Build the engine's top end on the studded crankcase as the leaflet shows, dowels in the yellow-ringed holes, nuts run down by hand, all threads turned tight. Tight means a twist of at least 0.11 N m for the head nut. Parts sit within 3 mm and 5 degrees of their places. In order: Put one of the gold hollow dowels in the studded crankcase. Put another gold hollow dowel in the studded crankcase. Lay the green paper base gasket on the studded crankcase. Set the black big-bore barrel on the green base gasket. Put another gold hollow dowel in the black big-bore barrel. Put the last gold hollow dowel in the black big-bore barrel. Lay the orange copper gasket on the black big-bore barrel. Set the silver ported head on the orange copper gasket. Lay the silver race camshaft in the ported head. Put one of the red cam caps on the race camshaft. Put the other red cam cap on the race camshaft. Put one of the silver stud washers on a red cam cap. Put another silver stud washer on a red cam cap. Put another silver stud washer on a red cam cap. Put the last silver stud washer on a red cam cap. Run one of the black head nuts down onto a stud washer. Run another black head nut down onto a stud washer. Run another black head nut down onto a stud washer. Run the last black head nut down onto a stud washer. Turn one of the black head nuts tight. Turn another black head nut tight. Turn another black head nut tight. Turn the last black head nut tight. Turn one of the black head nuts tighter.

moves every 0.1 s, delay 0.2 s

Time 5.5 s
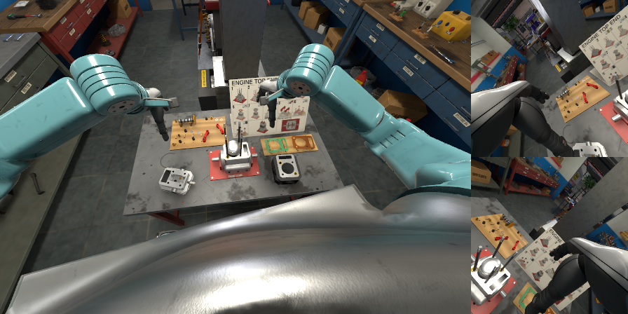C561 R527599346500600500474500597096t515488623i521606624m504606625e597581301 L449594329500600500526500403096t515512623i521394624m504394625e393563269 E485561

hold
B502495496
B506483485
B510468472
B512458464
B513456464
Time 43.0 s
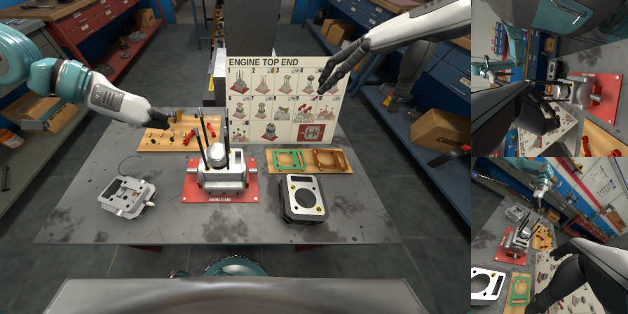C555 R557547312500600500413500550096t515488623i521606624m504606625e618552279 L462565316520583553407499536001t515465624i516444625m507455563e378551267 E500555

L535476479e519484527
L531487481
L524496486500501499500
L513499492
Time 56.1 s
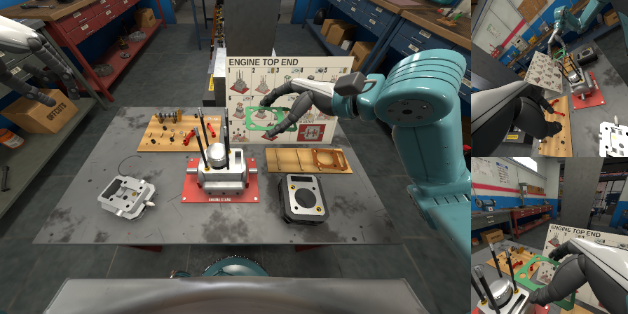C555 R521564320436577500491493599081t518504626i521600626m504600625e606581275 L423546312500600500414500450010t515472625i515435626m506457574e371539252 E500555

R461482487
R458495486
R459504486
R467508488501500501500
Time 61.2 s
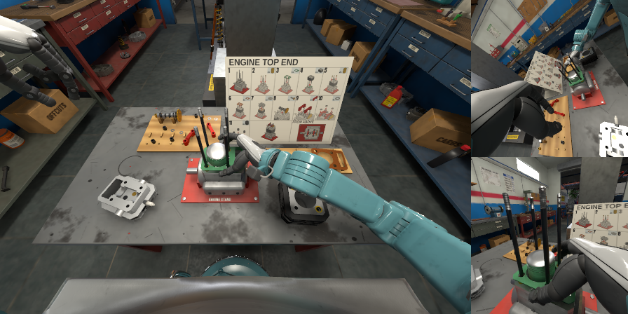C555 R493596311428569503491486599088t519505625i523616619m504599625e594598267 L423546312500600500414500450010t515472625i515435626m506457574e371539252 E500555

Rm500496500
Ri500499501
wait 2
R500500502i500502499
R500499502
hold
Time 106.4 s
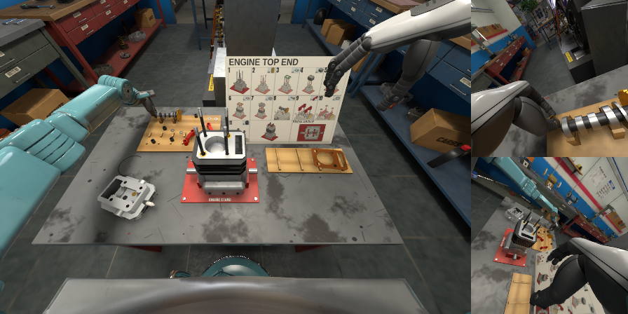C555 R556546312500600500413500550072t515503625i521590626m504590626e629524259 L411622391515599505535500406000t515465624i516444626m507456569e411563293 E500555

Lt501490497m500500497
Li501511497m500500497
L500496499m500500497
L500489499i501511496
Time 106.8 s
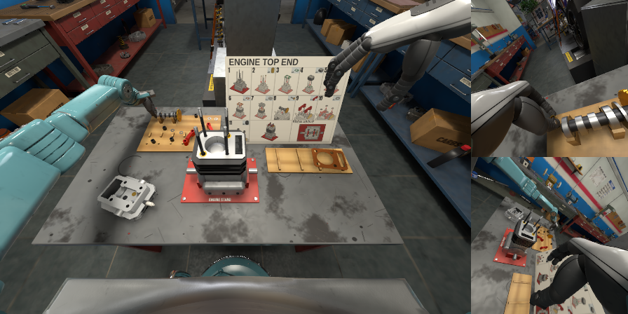C555 R556546312500600500413500550072t515503625i521590626m504590626e629524259 L411622391515599505535500406000t515465625i517444626m507456566e411563293 E500555

L503481496500502500500i502510496m500499498
L508472491500506500500e478489491
L514468483500510500500
L519468476500514500500
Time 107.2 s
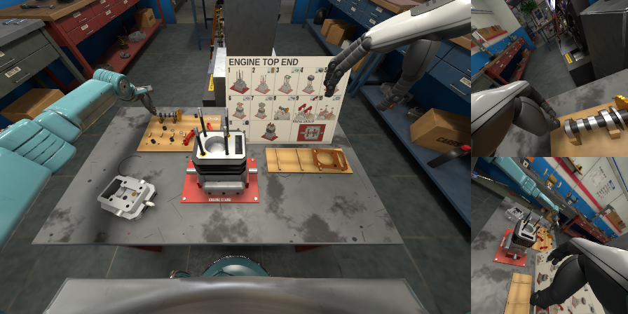C555 R556546312500600500413500550072t515503625i521590626m504590626e629524259 L412616389515599505533500405000t515465624i516444626m507456563e408562292 E500555

L523472472499517500500
L524474471499519500500t502491498i501509497
L525476470499519499500
L525477470499519499500
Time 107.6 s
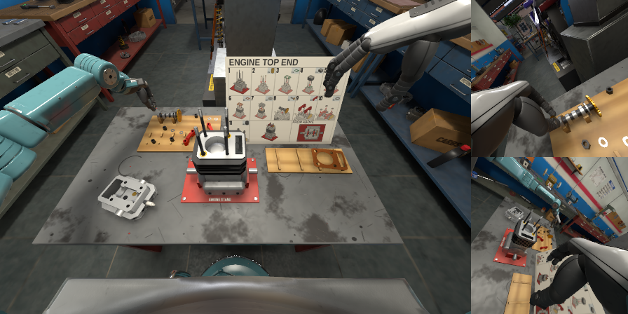C555 R556546312500600500413500550072t515503625i521590626m504590626e629524259 L421603379515599502512500401000t515465624i516444626m507455563e396559285 E500555

L525477470499519499500
L526477470499519500500
L526477470499519500500
L526476471500519499500e493490495
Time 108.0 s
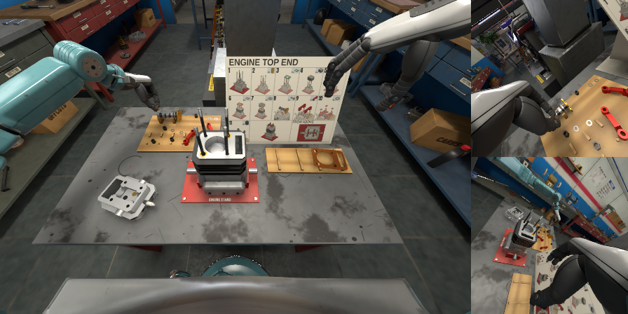C555 R556546312499600500413500550072t515503625i521590626m504590626e629524259 L432593366515599498484500401001t516465625i516444626m507455563e389556279 E500555

L525477471500519499500
L525477470499520500500
L525476470499520500500
L526477470499519499500
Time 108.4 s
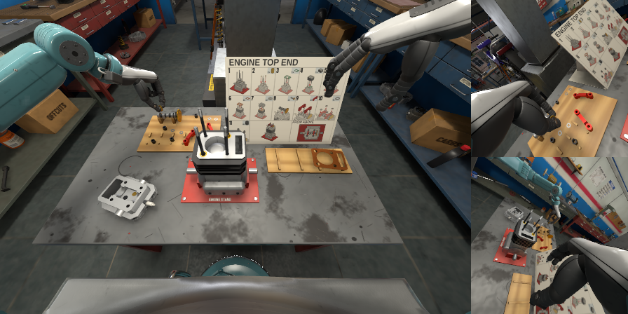C555 R556546312500600500413500550072t515503625i521590626m504590626e629524259 L444581352513599494454500411001t516465625i516444626m507455563e385552277 E500555

L526477470499519499500
L526477471499519500500
L526476471499519500500
L526476470500519499500
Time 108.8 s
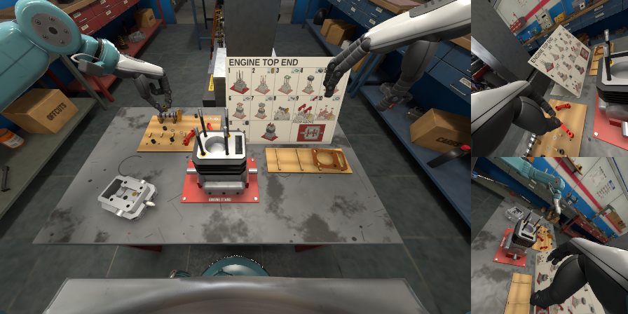C555 R556546312500600500413500550072t515503625i521590626m504590626e629524259 L453573340511599490433500425001t516465625i516444626m507455563e386550277 E500555

L525477470500518499500
L525477471499518500500
L526478471499519500500e514489514
L526479470500519500500e514489513
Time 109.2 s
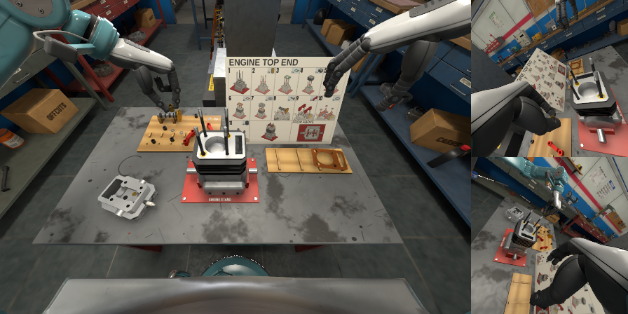C555 R556546312500600500413500550072t515503625i521590626m504590626e629524259 L466561325508599487414500449001t516465625i516444626m507455563e390547282 E500555

L525483470500518500500e515492513
L525488470499518500500e517495514
L523494473499517500500e517498513
L520497477499515499500e514499510
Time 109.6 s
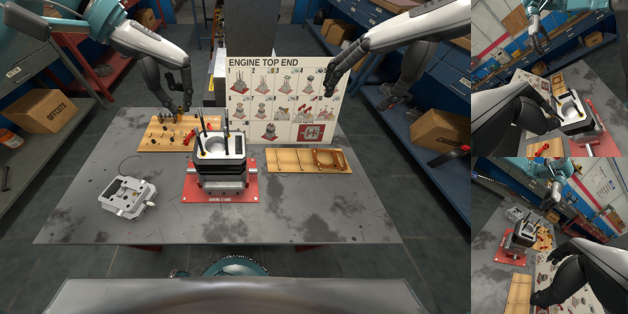C555 R556547312500600500413500550072t515503625i521590626m504590626e629524259 L475554314504599486404500472001t516465625i516444626m507455563e395543287 E500555

L514498484500510499500
L506500493500504500500
hold
L500500500
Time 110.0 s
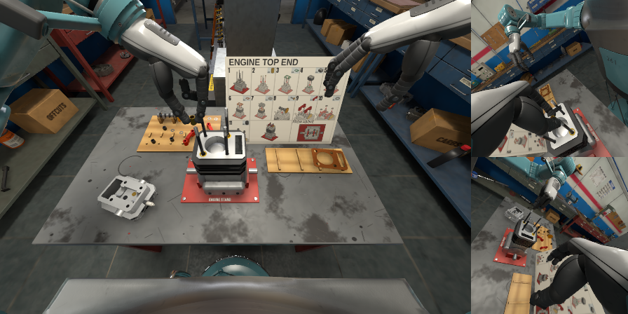C555 R556546312500600500413500550072t515503625i521590626m504590626e629524259 L483553305502599485400500490001t516465625i516444626m507455563e400542291 E500555

hold
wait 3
L500502500
L500504499499500501500
L500505499
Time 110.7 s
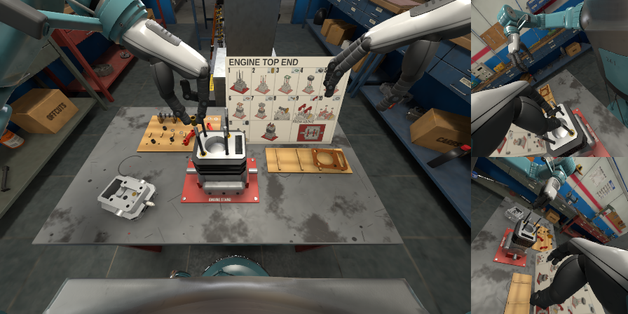C555 R556546312500600500413500550072t515503625i521590626m504590626e629524259 L483553305501599485400500490001t516465625i516444626m507455563e401542291 E500555

L501506499500500501500
L500508500
L500510500
L500514500
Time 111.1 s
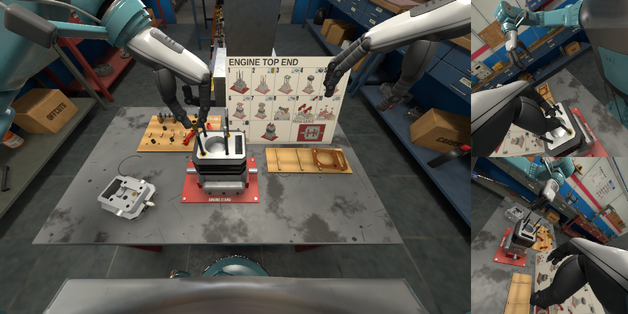C555 R556546312500600500413500550072t515503625i521590626m504590626e629524259 L483555305500599484401498490001t516465625i516444626m507455563e401543291 E500555

L500518500
L500522500
L500526500
L500528500t500491497
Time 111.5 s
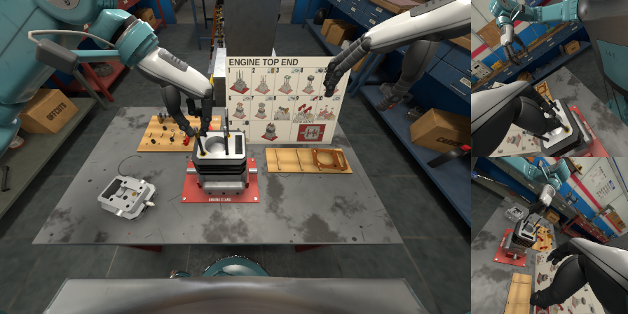C555 R556546312500600500413500550072t515503625i521590626m504590626e629524259 L483562305500599484401498490001t516465625i516444626m507455563e400547290 E500555

L500527500
L500520500
L500513500
L500508501
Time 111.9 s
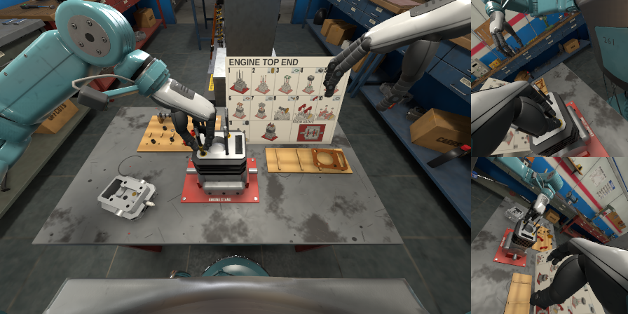C555 R556546312500600500413500550072t515503625i521590626m504590626e629524259 L483574305500599484400498490001t516465625i516444626m507455563e398553288 E500555

L500504502
L499501501
L498501499
L499501498
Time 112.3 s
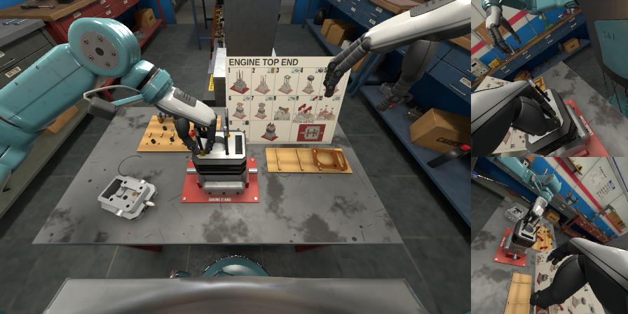C555 R556546312500600500413500550072t515503625i521590626m504590626e629524259 L483576305500599484400499490001t516465624i516444626m507455563e397555287 E500555

hold
L501500499
L502501499
L502501501
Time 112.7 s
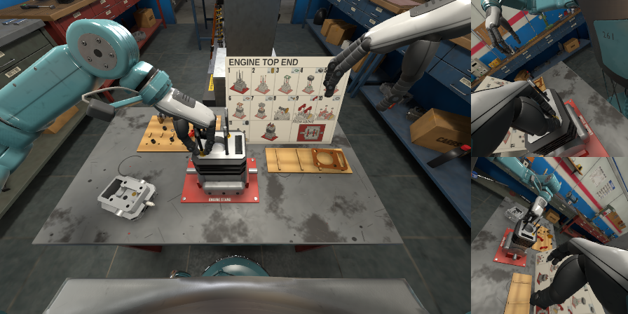C555 R556546312500600500413500550072t515503625i521590626m504590626e629524259 L483577304500599484401499490000t516465624i516444626m507455563e397555287 E500555

L502500502
L500500502
L499500501
L499500500
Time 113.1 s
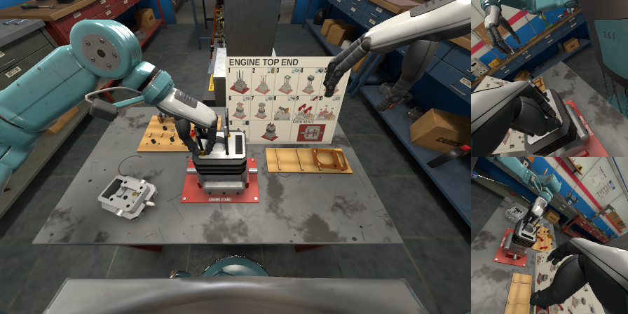C555 R556546312500600500413500550072t515503625i521590626m504590626e629524259 L483577305500599484400498490000t517466624i516445625m507455563e398555287 E500555

hold
Li501506498
Lt500494499i501504499m500500501
Lt499496499i500503499m500500502
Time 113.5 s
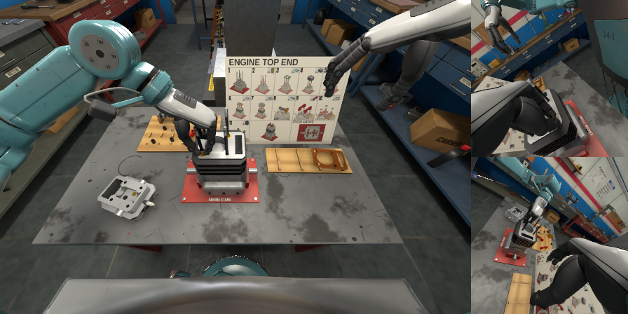C555 R556546312500600500413500550072t515503625i521590626m504590626e629524259 L483577305500599484400499490000t516465624i516445626m507455563e397555287 E500555

Lt500499500i500501500m500500501
Lt500501500i500501500m500500499
Lt500501500i500500499
Lt500502499i500499499
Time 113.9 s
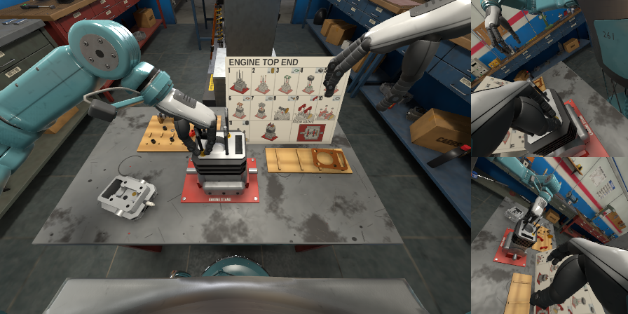C555 R556546312500600500413500550072t515503625i521590626m504590626e629524259 L483577305500599484401498490002t516466625i516443626m507455564e397555287 E500555

Lt500502499i500498499
Lt500506500i499492500m500500502
Lt499506500i499491500
Lt499503500i499494500m500501507
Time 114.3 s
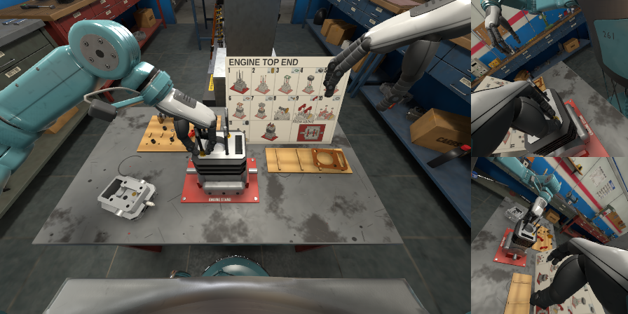C555 R556546312500600500413500550072t515503625i521590626m504590626e629524259 L483577305500599484401498490006t516469624i516441625m507455563e397555287 E500555

Lt499500500m500501504
Lm499501507
Lm499500505
Lm499500505
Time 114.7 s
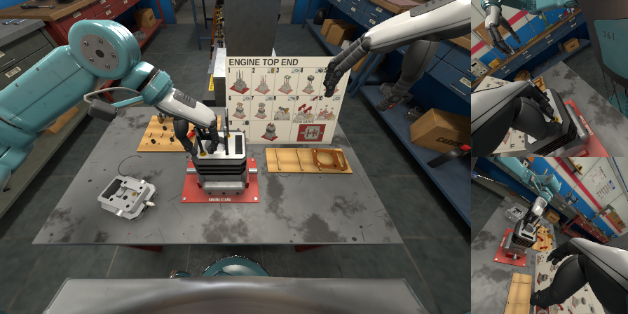C555 R556546312500600500413500550072t515503625i521590626m504590626e629524259 L483577305500599484401498490011t515472624i515435625m507457569e397555287 E500555

Lm500500502
Lm500500502
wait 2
R505511503498505502500t500494500i500507500m500506500 L500487503
R511522507495510504500t500490500i500510500m500510500 L500472506
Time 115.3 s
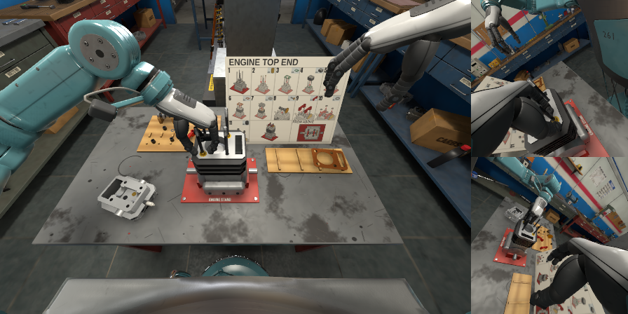C555 R556546312500600500413500550072t515503625i521590626m504590626e629524259 L483577305500599484401498490010t515471624i515435625m506457574e397555287 E500555

R515529509494513506500 L501459506
R516531510493514506500 L499453504e506472508
R516532509493514507500m500502499 L488456503501498500500
R517533509494515507500 L476465503502495500500
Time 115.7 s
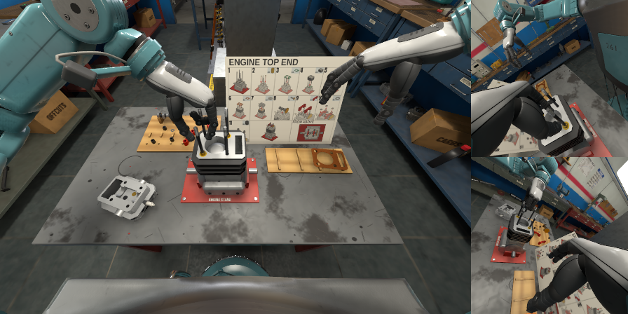C555 R561558315491599492423498564091t515494624i521600626m504600626e632530255 L483561307500599484401499490010t515471624i515435625m506457574e400547290 E500555

R517533509495515508500 L462479503503492500500
R516533509495515508500 L451490504504490500500
R516533509496515508500 L446495504504489501500
R516533509496515508500 L446495503504489501500
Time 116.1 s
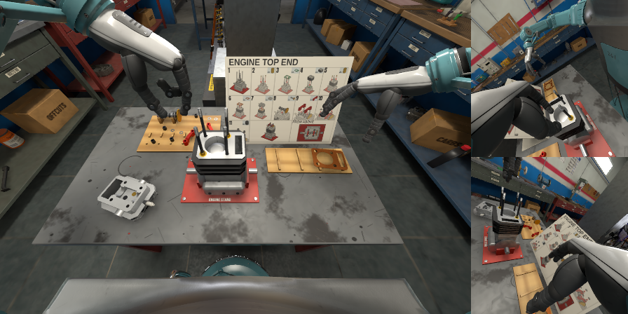C555 R568572319477596487440497580092t515493624i521600626m504601625e635536249 L467551308502599489402500479010t515471624i515435625m506457574e390542283 E500555

R518533509497515509500 L447495503503489501500
R517533508497514509500 L447495504503489502500
R517533508497514509500 L447495504504490502500e478494463
R517533508498515509500 L449495504504490502500
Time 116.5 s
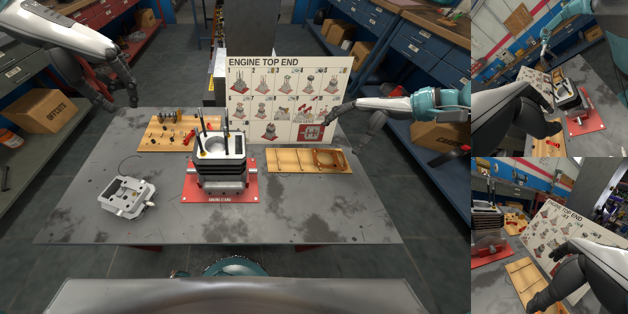C555 R574584323464592488457495590092t515493624i521600626m504601625e637540244 L447549310502600494406500465010t515471624i515435625m506457574e380542271 E500555

R516533508499515509500 L457496503503491502500
R516533508499515510500 L467497502502493501500
R517533508500515510500 L481498502501496501500
R517533507500515509500
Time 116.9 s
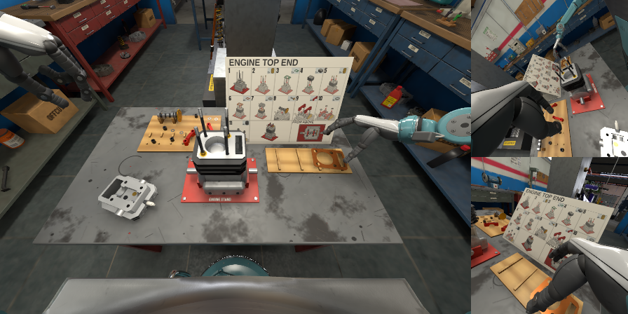C555 R580599327449586494479494597092t515493624i521600626m504601625e637543241 L427547312501600499412500452010t515471624i515435625m506457574e372540257 E500555

R515531507500513508500
R513527506501511507500
R508516503501507504500
hold
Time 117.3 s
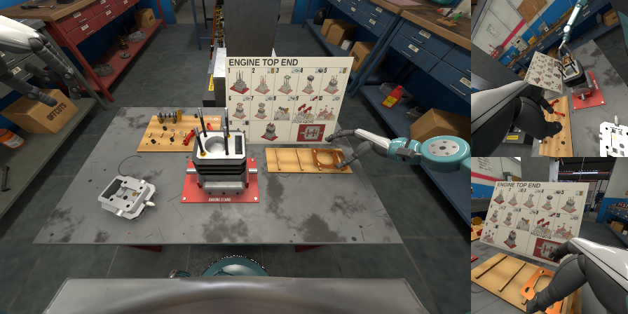C555 R587613330437577507502492600092t515493624i521600626m504601625e637547242 L424547312500600500413500450010t515471624i515435625m506457574e371540254 E500555

hold
hold
hold
R500508501500501500500
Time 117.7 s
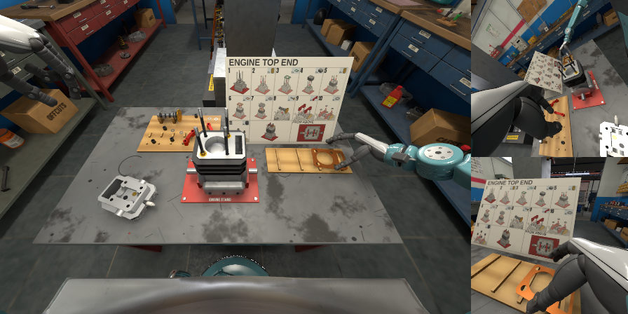C555 R588615331436577509504492600092t515493624i521600626m504601625e637547242 L424547312500600500413500450010t515471624i515435625m506457574e371540254 E500555

R500516501
R500519501
R500516501
R500509500
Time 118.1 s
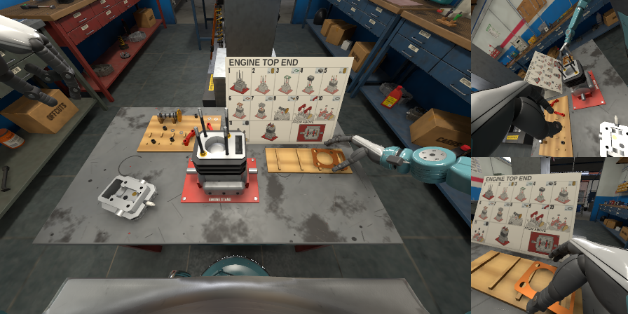C555 R588619331436576510505492600092t515493624i521600626m504601625e636548243 L424547312500600500413500450010t515471624i515435625m506457574e371540254 E500555

R500503499
hold
hold
hold
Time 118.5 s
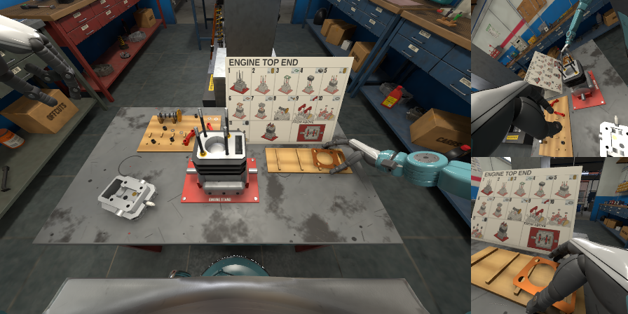C555 R588622331436577510505492600092t515493624i521600626m504601625e636551244 L424547312500600500413500450010t515471624i515435625m506457574e371540254 E500555

R500501500
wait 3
R500501500
hold
hold
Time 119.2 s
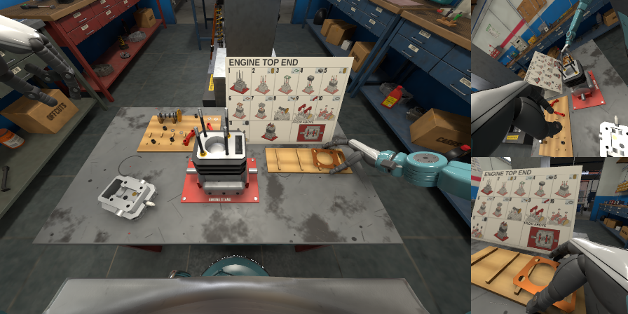C555 R588623331436577510505492600092t515493624i521600626m504601625e636551244 L424547312500600500413500450010t515471624i515435625m506457574e371540254 E500555

Rt500499499i500503499m500494500
Rt500501500i501505499
Ri501505498m499495500
Ri501505498
R500501500
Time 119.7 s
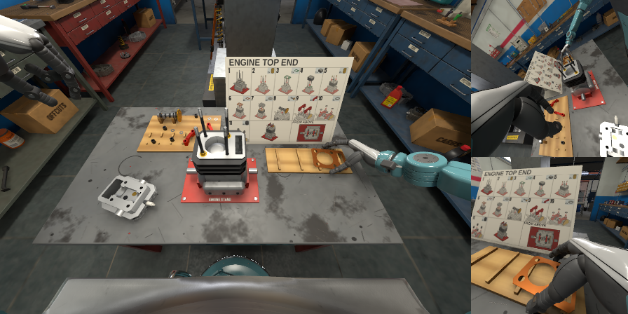C555 R588623331436577510505492600092t515493624i521603625m505598625e636551244 L424547312500600500413500450010t515471624i515435625m506457574e371540254 E500555

Ri500502499
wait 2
Ri500503499
Ri500503499
hold
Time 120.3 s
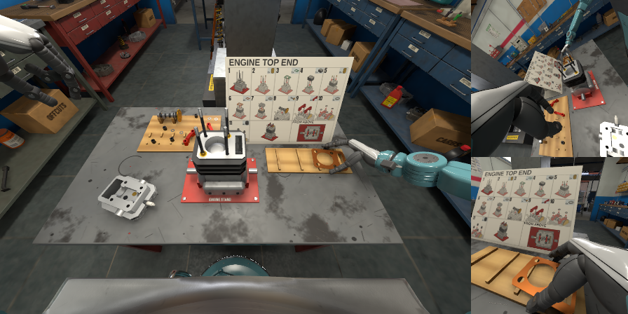C555 R588623331436577510505491600090t516494624i521602626m504597625e636551244 L424547312500600500413500450010t515471624i515435625m506457574e371540254 E500555

hold
R500500500
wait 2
Rt500501499m500501500
Rt501508501
Rt501511501m500495500
hold
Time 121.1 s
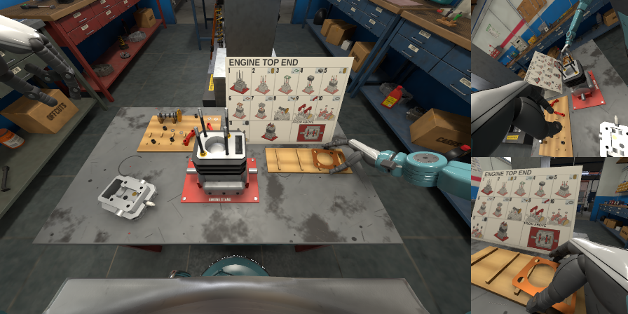C555 R588623331436577510505492600088t516496624i521602625m504597625e636551244 L424547312500600500413500450010t515471624i515435625m506457574e371540254 E500555

Rt501510501
Rt501511501
hold
Rm500494500
